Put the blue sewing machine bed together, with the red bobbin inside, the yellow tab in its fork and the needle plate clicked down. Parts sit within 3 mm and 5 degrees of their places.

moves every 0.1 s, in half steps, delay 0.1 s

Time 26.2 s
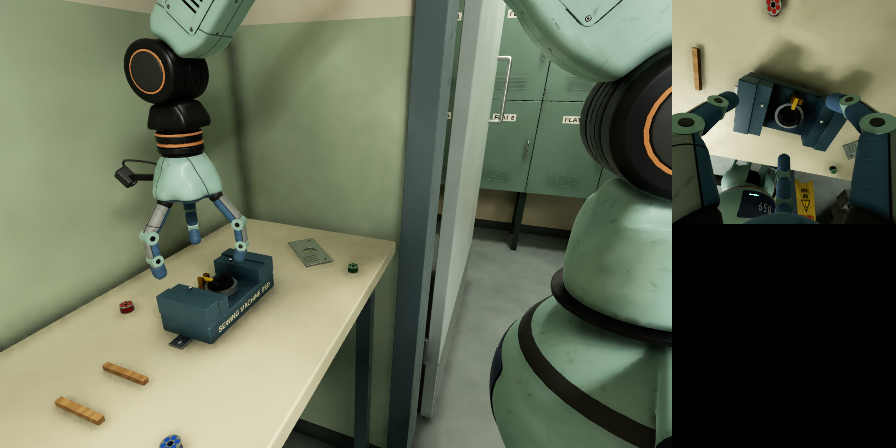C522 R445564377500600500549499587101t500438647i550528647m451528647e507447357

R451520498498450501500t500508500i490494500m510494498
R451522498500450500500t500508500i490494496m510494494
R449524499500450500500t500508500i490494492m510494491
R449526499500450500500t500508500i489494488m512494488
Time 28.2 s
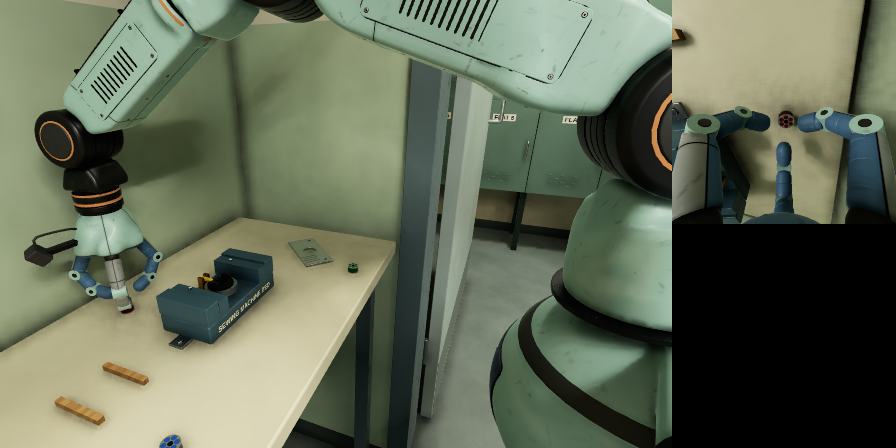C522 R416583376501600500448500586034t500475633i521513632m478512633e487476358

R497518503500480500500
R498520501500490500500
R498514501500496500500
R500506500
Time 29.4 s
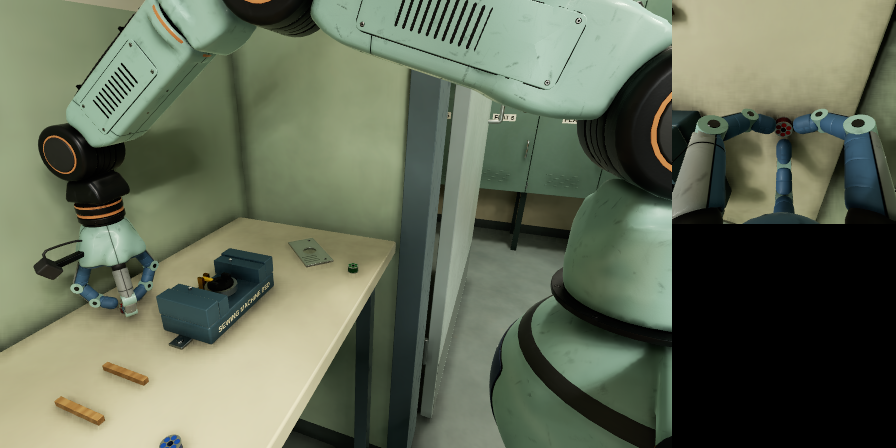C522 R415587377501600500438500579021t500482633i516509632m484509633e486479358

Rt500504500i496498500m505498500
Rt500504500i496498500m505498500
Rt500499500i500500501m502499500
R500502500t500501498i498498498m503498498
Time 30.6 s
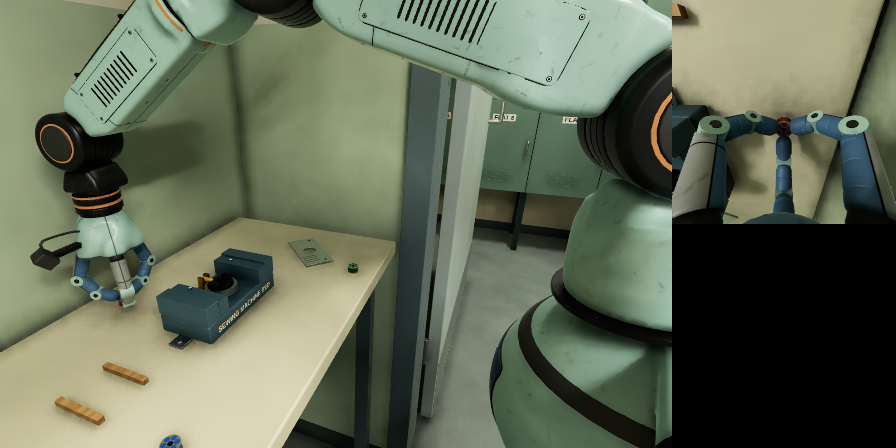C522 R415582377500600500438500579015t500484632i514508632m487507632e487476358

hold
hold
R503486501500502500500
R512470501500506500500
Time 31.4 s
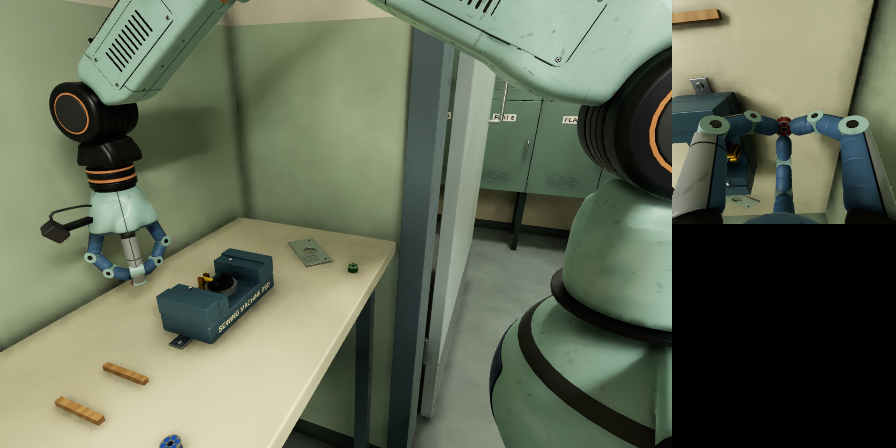C522 R424573377500600500448500585015t500484632i514508632m487507632e493466358

R598476503500538500500
R599486505499538498500
R586498505499534498500
R572508502499528498500
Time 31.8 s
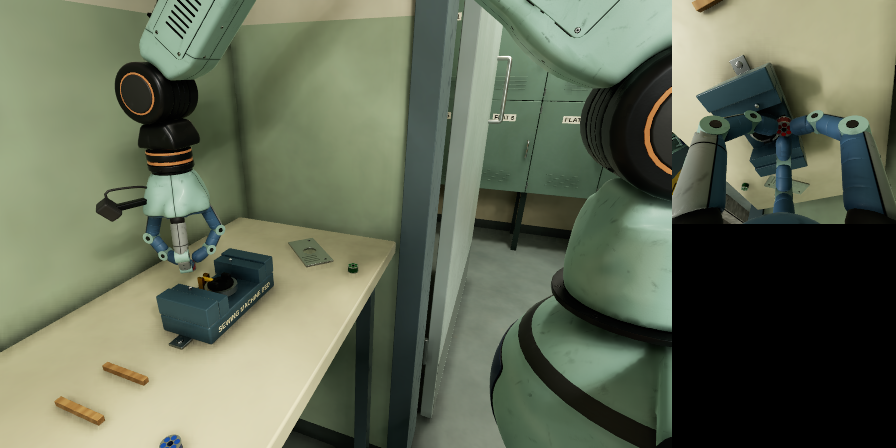C522 R447569378500600500477500597015t500484632i514508632m487507632e507447358

R547516502499518498500
R525518502500510500500
R509512500
R503504501
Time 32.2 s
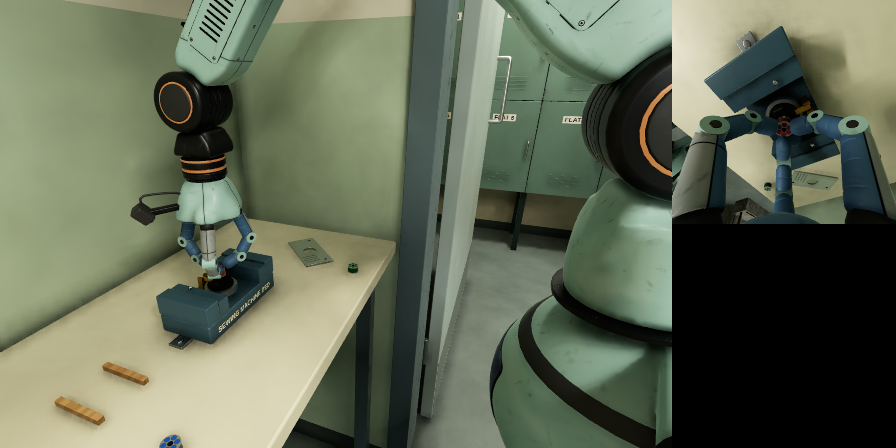C522 R454572379500600500486500599015t500484632i514508632m487507632e509446359

hold
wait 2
R497504499
R497510499
R498512501
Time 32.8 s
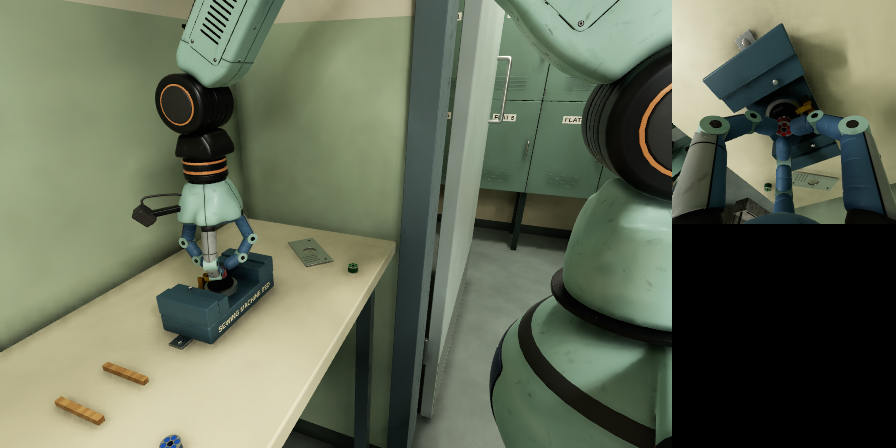C522 R454573379500600500486500599015t500484632i514508632m487507632e508446359

R500512500
R500510500
R500506500
R500504500
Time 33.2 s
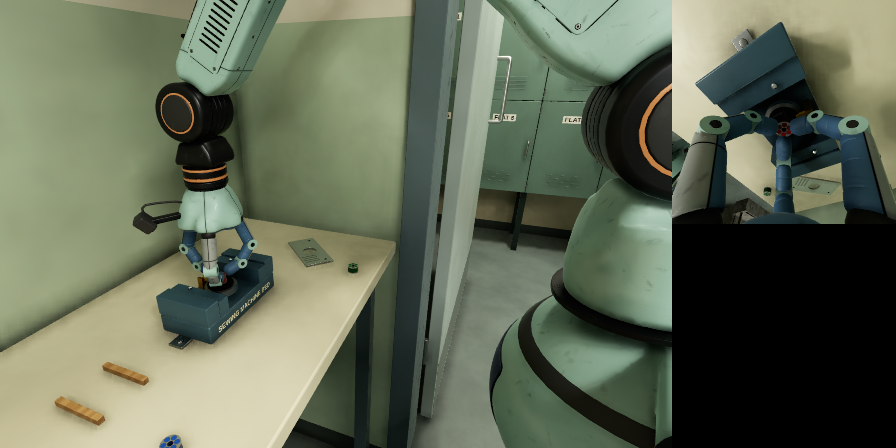C522 R454575379500600500486500599015t500484632i514508632m487507632e507448360

R500502500
Ri498498498m501500499
hold
hold
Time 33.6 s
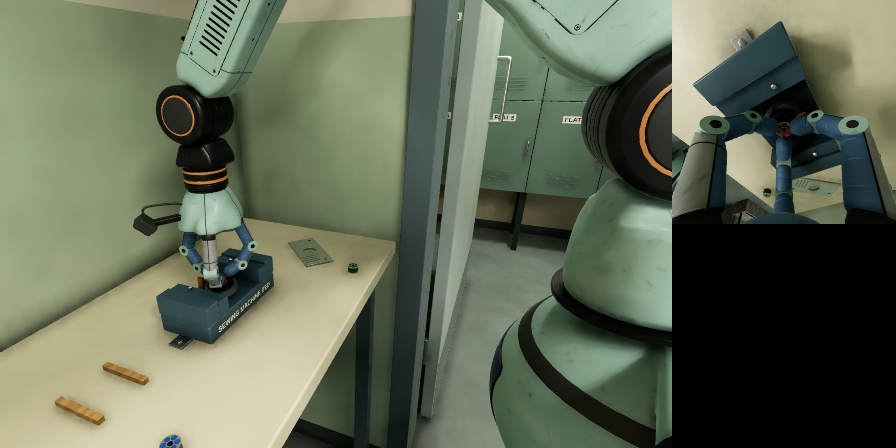C522 R454576379500600500486500599015t500484632i514508632m487507632e507448360

Rt500501500i499499500m501499500
Rt500499500i500500501m500499500
Rt500497500i502502500m498501500
Rt500495500i504503500m496502500
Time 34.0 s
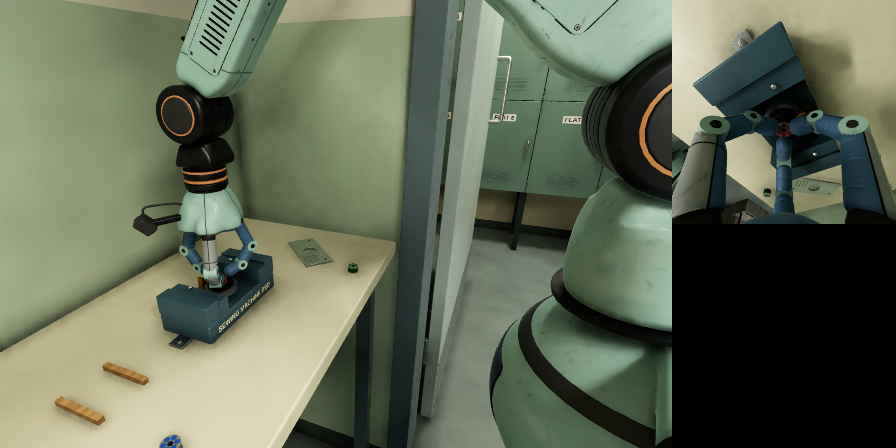C522 R454576379500600500486500599015t500484632i514508632m487507632e507448360

Rm495503500
hold
hold
Rt500499500
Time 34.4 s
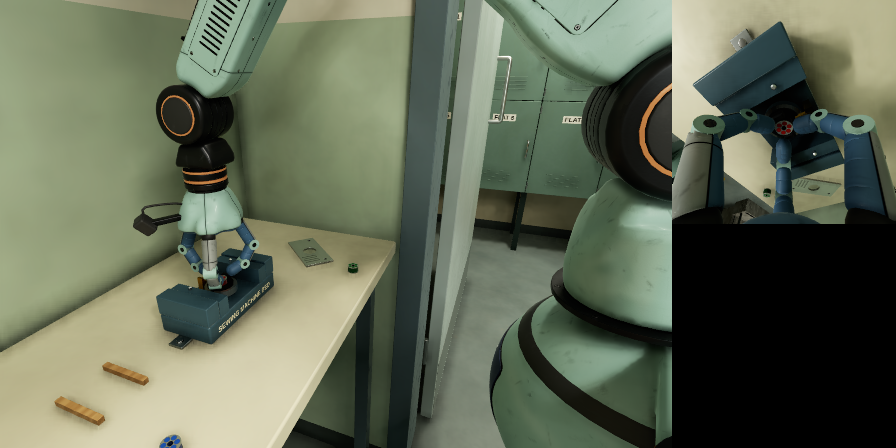C522 R454576379500600500486500599024t500480632i517510632m483510632e507448360

R500490500
R500474500
R500462500
R500456500
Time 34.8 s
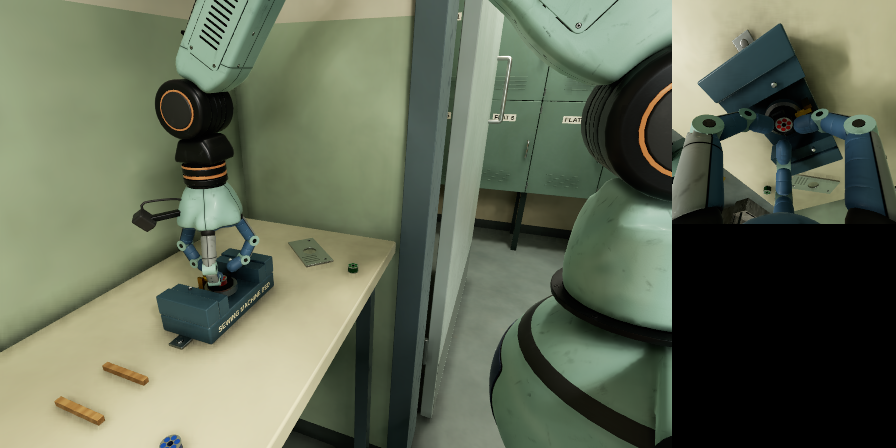C522 R454572379500600500486500599026t500479632i518510632m482510632e509445359

R500466500
R500486500
hold
hold
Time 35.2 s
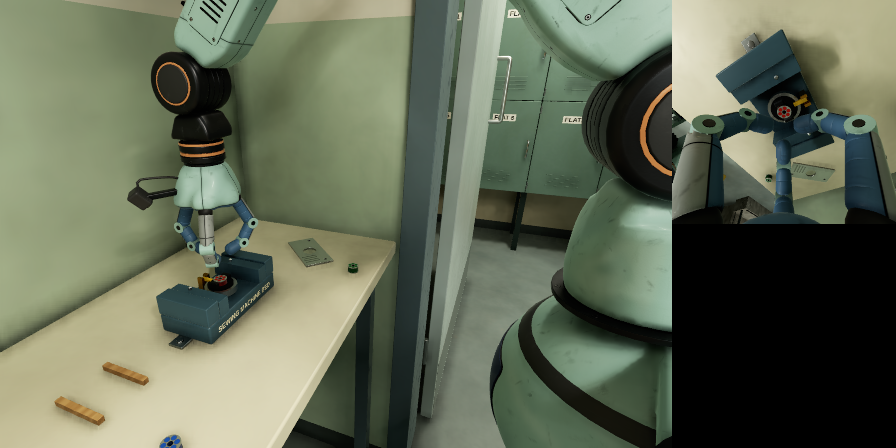C522 R454566379500600500486500599026t500479632i518510632m482510632e512443358

R500500500
Rt500497503i503502503m497502503
Rt500483512i515509512m485509512
Rt500464517i535520517m466520517
Rt500450512i543524512m458525512
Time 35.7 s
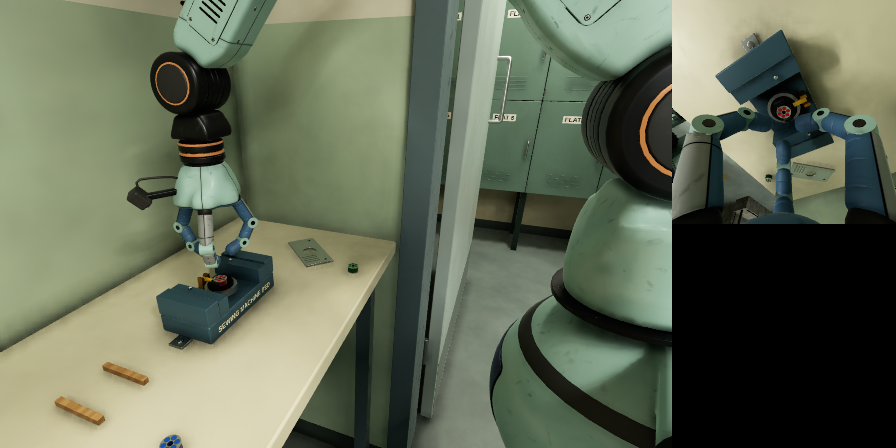C522 R454566379500600500486500599043t500470640i525515640m474514640e512443358

Rt500459504i537521504m463521504
Rt500472497i524514497m475514497
Rt500487497i512507497
hold
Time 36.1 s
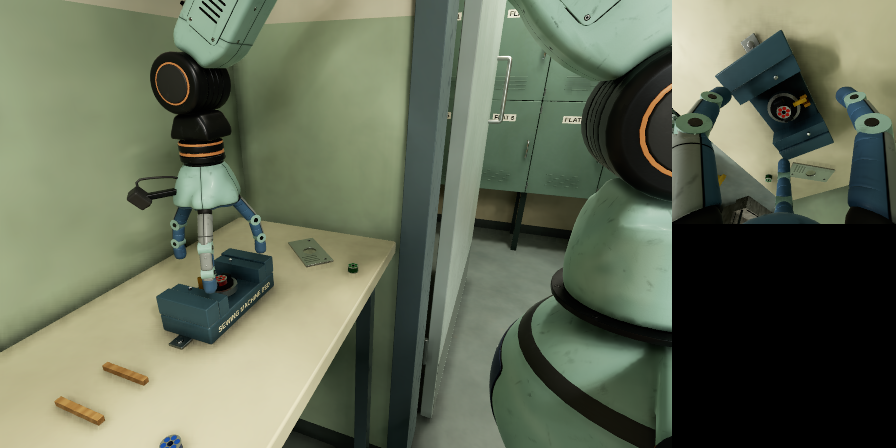C522 R454566379500600500486500599135t500424648i565538648m434538648e512443358

Rt500498500
hold
R502494504t500511501i491495500m510495500
R506482508t500513500i490494500m511494500
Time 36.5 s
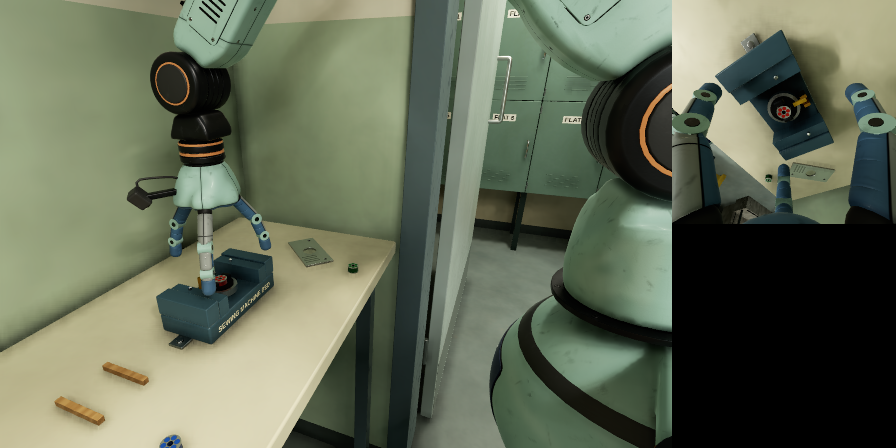C522 R454566379500600500486500599142t500420647i569540647m431540647e512443358

R520478524500496500500i490494500m511494500
R537484547499492498500t500507499i491495499m510494500
R550494565499488498500t500506500i490495500m510494500
R560508578500486500500t500505500i490494500m511494500
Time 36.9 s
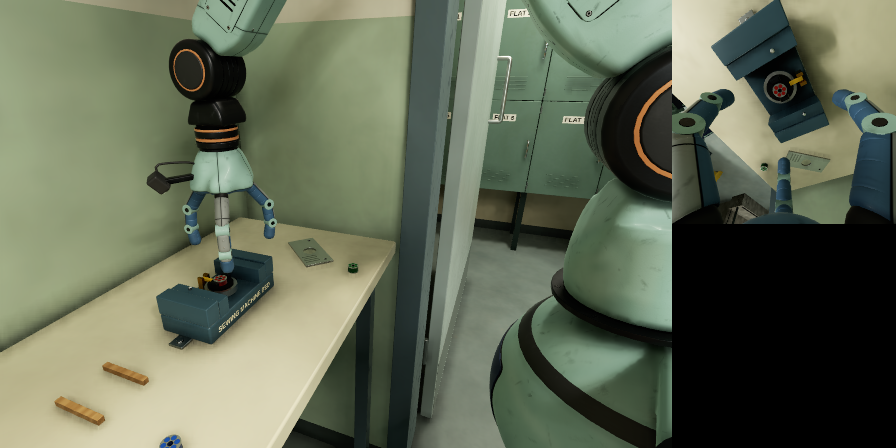C522 R461563388500600500480500598113t500433647i555532647m445532647e517440361

R565518584500484500500t500506500i490494500m510494500
R566524586502484499500t500507500i490494500m510494500
R565532584502484499500t500508500i490494500m510494500
R564538581500486500500t500509500i496498500m504498500
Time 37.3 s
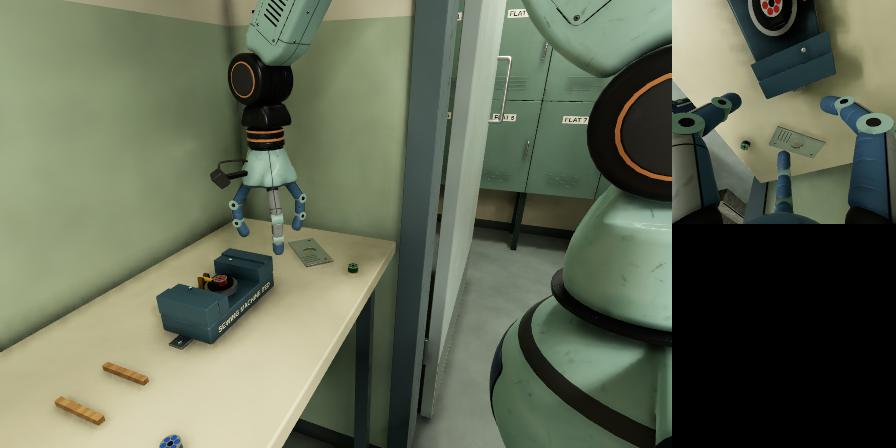C522 R475568407500600500469500595090t500442647i544525647m457525647e521441371

R558540574500486500500t500509500i496498500m504498500
R550540565502488499500t500509500i497498500
R538538549502492499500t500504500i499500500m501500500
R521532528502494499500t500507499i486492497m513492497
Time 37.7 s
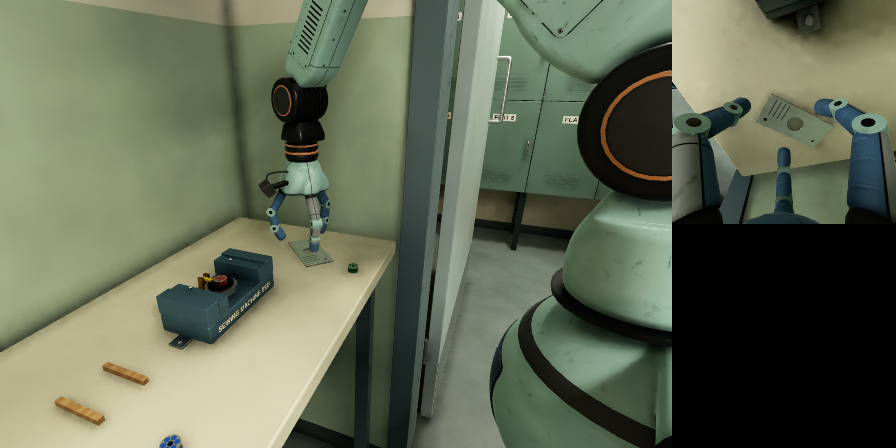C522 R486576421500600500461500592078t500452647i540523647m460523647e522447380

R510522513t500503500i499499500m501499500
R504510505t500511499i487492498m512493498
R501502502t500501500i505503501m495503501
Rt500499500
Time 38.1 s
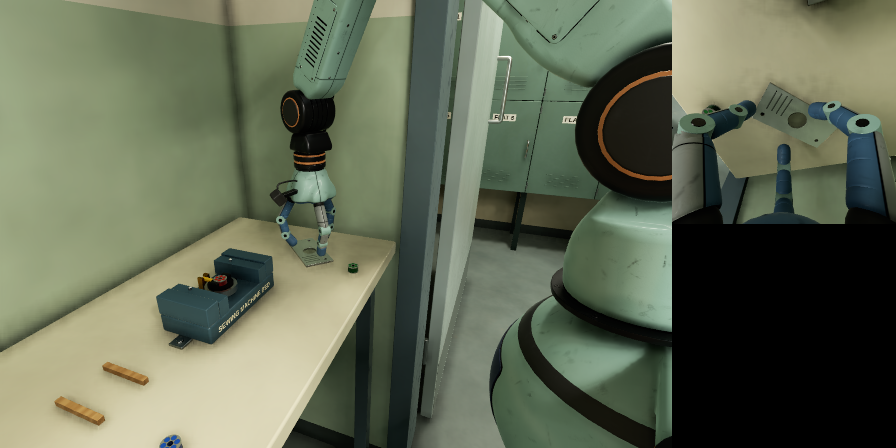C522 R487579423500600500459500591060t500459646i531518646m468518645e522449382

Rm493504501
hold
R502502499i502501500
R503510497
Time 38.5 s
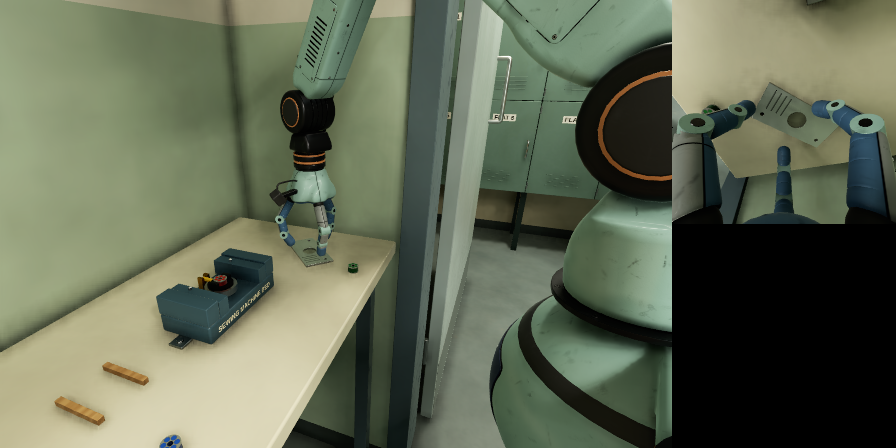C522 R487579423500600501459500591073t500455646i538522646m462522646e522449382

R503518497
R503524497
R501522497
R500516500
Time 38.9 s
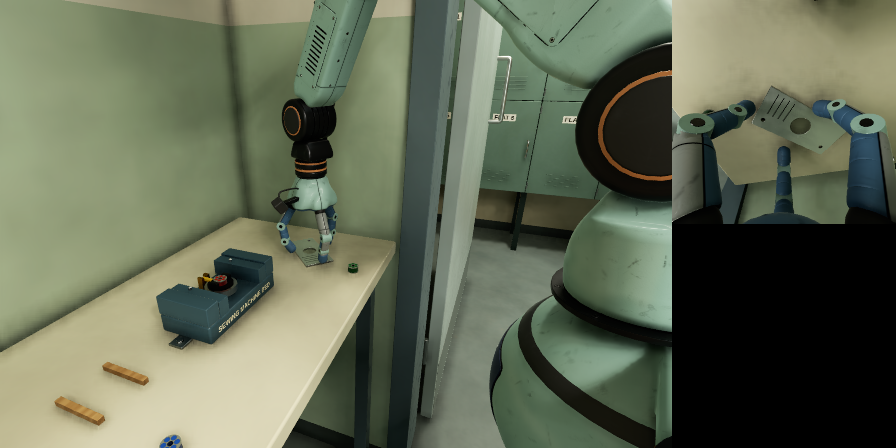C522 R488583422500600500459500591073t500455646i539522646m462522646e521450383

R500510500
hold
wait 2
Rt500511500i491495500m509495500
Rt500503500i496498500m504498500
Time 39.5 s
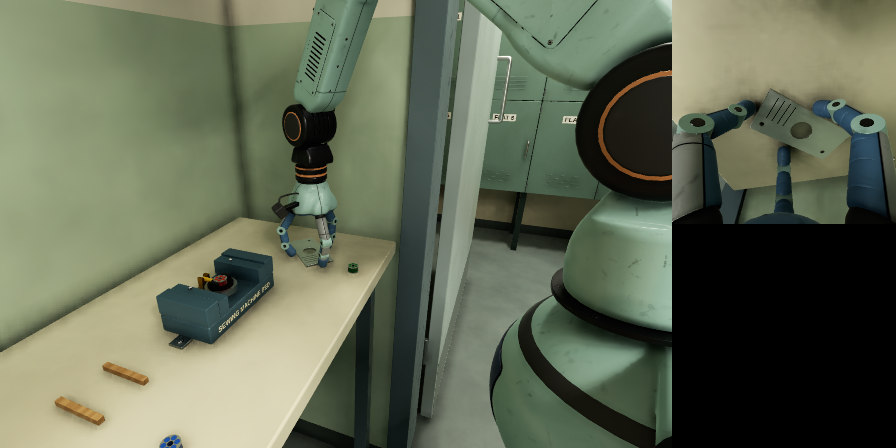C522 R488585422500600501459500591073t500455646i539523646m462522646e520452384

Rt500507499i491495499m509495499
Rt500505498i492495498m507496498
R500500500t500505499i493496499
R500498500t500505500i494496499m506497499
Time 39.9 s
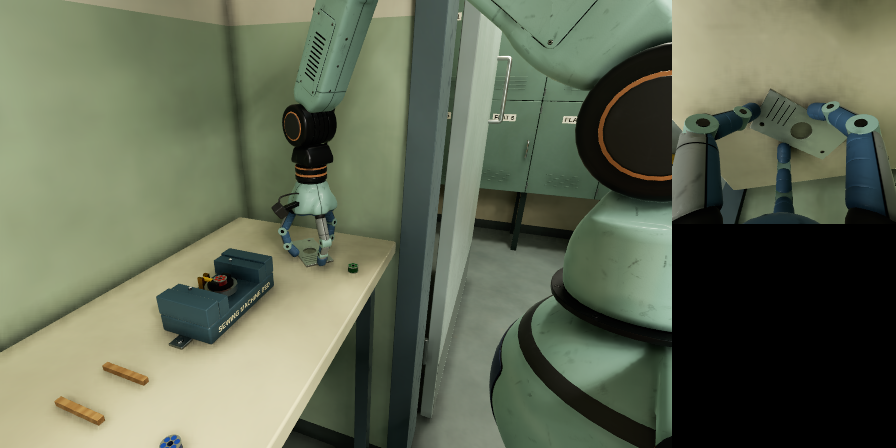C522 R488585422500600501459499591057t500464645i532518646m468518646e520452384

R500492500t500504500i493497499m508497499
R500484500t500504499i492496498m509496498
R500478500t500504499i490496498m510496498
R500474500t500505499i489496497m511495497
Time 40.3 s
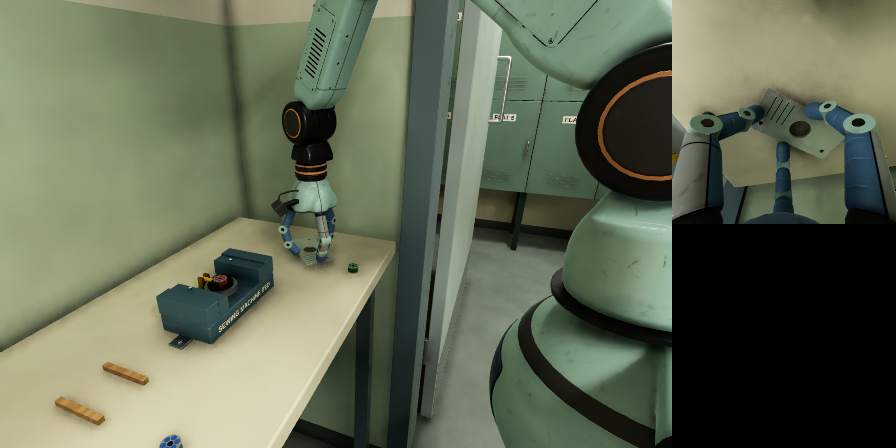C522 R488583422500600500459500591054t500466645i532517646m468517646e521450383

R500478500t500506499i488495497m512495497
R500488500t500507498i487494496m513494496
hold
hold
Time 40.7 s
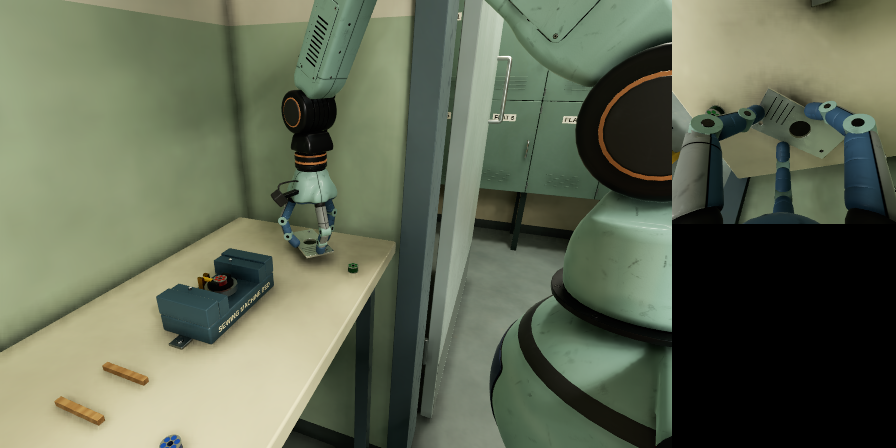C522 R488579422500600500459500591054t500466646i532516646m468517646e522448382

hold
R497488497500494500500
R492474493500486500500
R486466484500472500500
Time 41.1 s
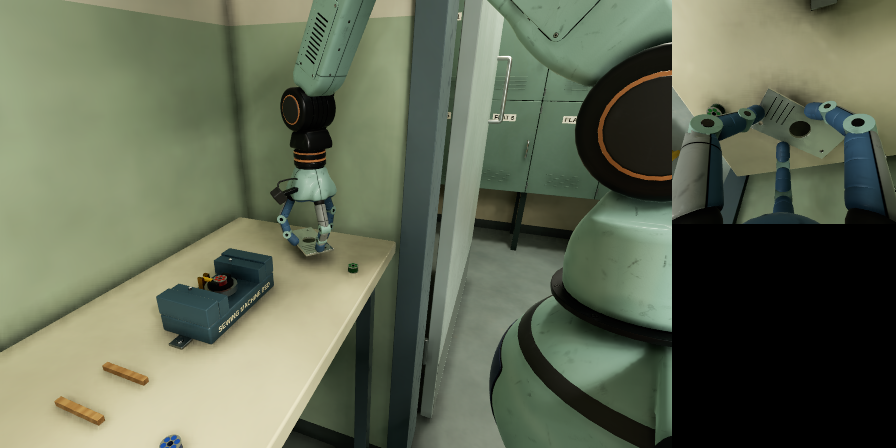C522 R487576421500600501455500589054t500466646i532516646m468517646e523446380

R482468475500458500500
R475468470500448500500
R472470467499442498500
R470476468499438498500
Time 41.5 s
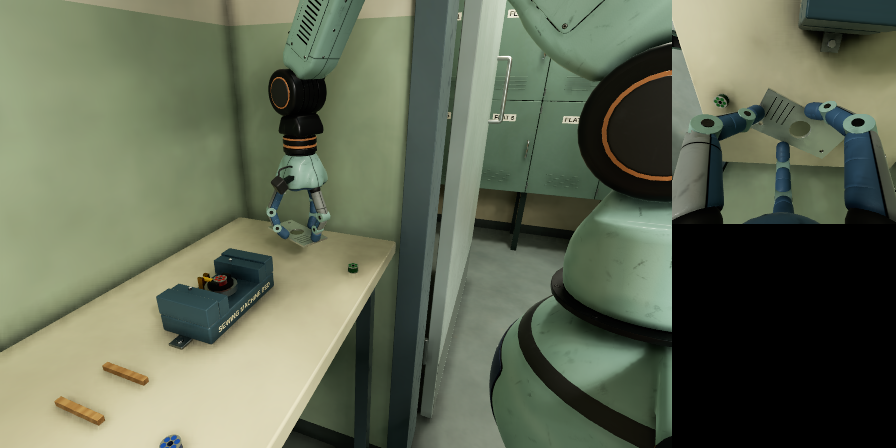C522 R482570415500600501426500567054t500466646i532516646m468517646e523442375

R470480468500436500500
R469482466498438501500
R469482466498438501500
R469484466500438500500
